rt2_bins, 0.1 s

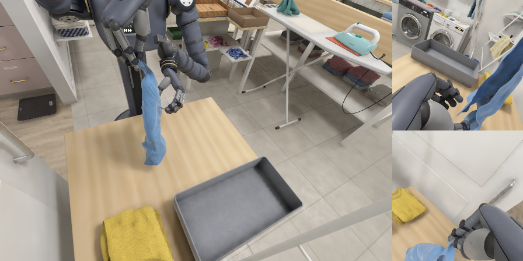R 564 -95 1166, 17 5 -98, 28 -96 0, 0, tips 14 49 123, 22 51 126, 4 48 125, -13 47 122, -28 49 110. L 500 -21 958, 48 -72 -50, -83 -56 0, 32, tips 15 -23 124, 21 -70 125, 4 -70 125, -13 -71 121, -28 -73 109. Base. Camera 929 -160 1389, -52 36 -77, 44 89 12

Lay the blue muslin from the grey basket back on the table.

0 128 128 128 128 128 128 255 128 128 128 128 128 128 128 128 128 128 128 128 128 128 128 131 125 125 128 128 128 169 128 128 128 128 128 128 128 128 128 128 128 128 128 128 128 128 128 128
